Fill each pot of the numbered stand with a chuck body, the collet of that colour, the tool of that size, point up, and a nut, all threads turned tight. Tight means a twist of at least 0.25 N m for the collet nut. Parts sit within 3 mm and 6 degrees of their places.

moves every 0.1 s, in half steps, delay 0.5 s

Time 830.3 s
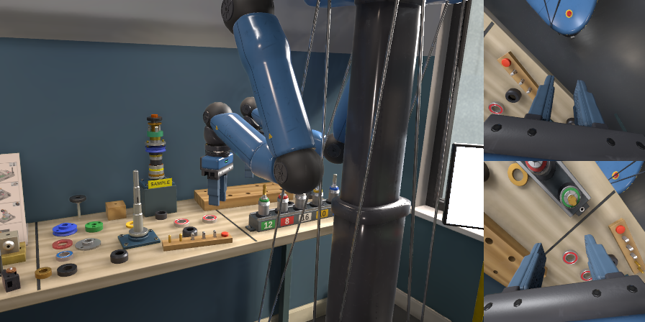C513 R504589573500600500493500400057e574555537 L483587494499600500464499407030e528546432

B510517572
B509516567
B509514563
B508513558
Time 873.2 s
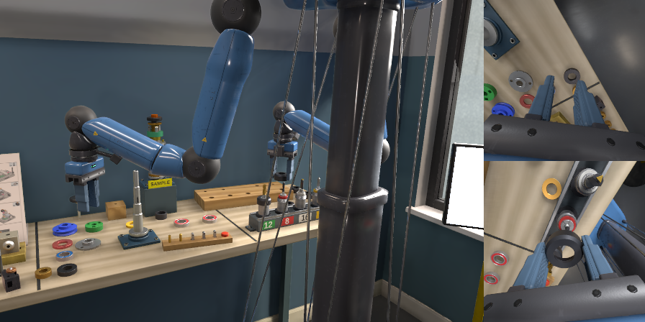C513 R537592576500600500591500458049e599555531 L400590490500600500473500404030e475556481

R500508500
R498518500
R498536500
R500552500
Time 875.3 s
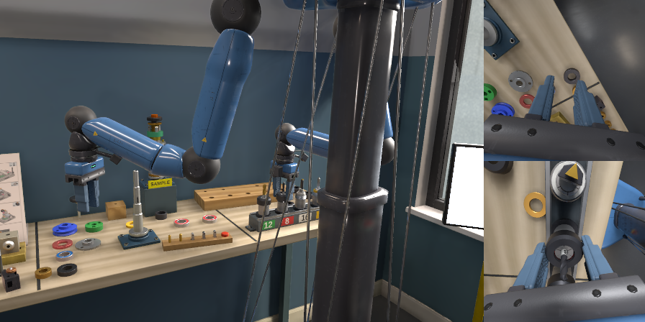C513 R539610577500600500560500420049e602554528 L400590490501600500473500404030e475556481

R502504500500606500500
R502504500500606500500
R502504500500606500500
R500504498500606500500
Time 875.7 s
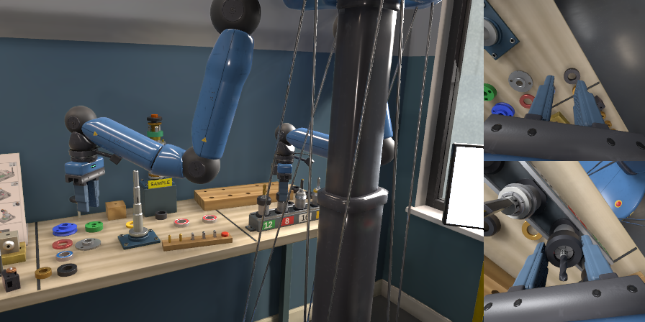C513 R539611577500600500484500401049e602554528 L400590490501600500473500404030e475556481

R500504498500606500500
R500504498500606500500
R500504498500608500500
R500504498500606500500
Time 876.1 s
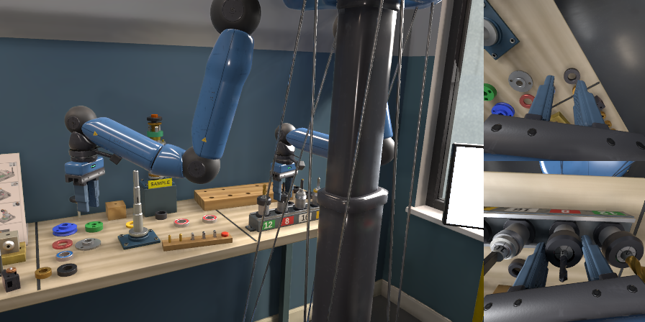C513 R539611577500600500418500443049e602554528 L400590490501600500473500404030e475556481

R500504498500606500500
R500504498500608500500
R500504500500608500500
R500504500500606500500
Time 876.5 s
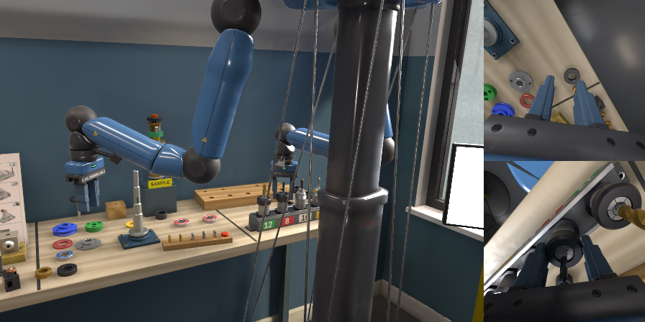C513 R539611577500600500402500518049e602554528 L400590490500600500473500404030e475556481

R498504500500604500510
R498504500500594500508
R498504500500576500500
R500504500500544500500
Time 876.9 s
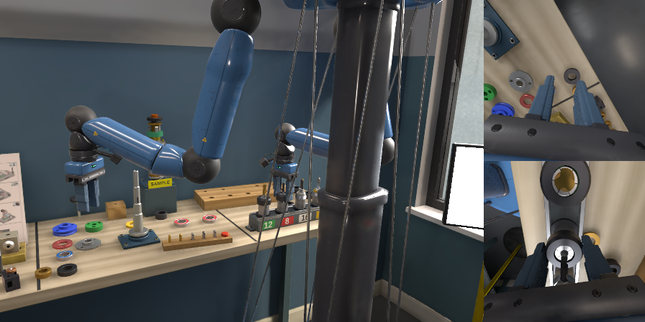C513 R539611577500600500445500583049e602554528 L400590490500600500473500404030e475556481

R500502500500516500500
hold
hold
hold
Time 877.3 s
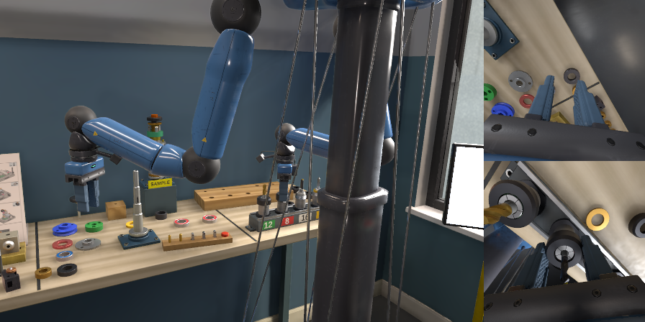C513 R539611577500600500518500598049e602554528 L400590489500600500473501404030e475556481

R500498500
hold
hold
R500500500500454500500
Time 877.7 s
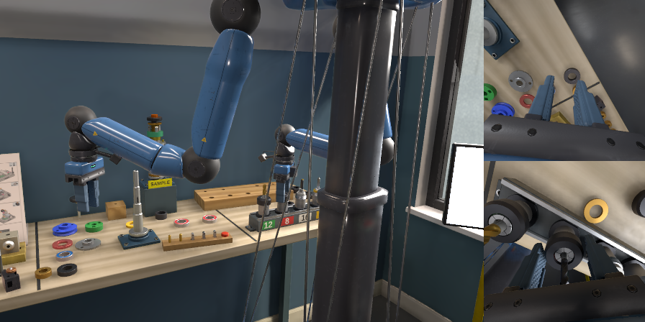C513 R539612577500600499537500593057e602554528 L400590490501600500473500404030e475556481

R500500500500408500500
R500500500500392500500
R500500500500390500500
R500500500500390500500
R500500500500392500500
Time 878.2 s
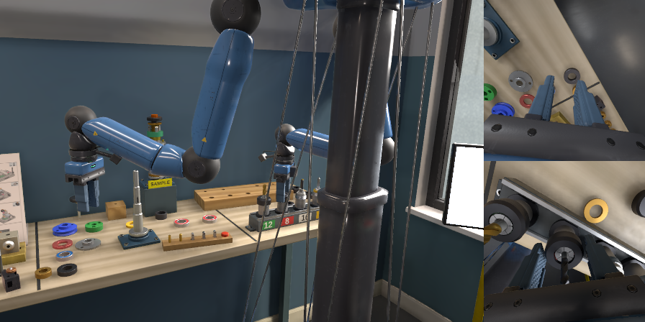C513 R539611577500600500537500593057e602554528 L400590490501600500473500404030e475556481

R502500500500390500500
R502498500498390500500
R500498500498392500500
R498500500500392500500
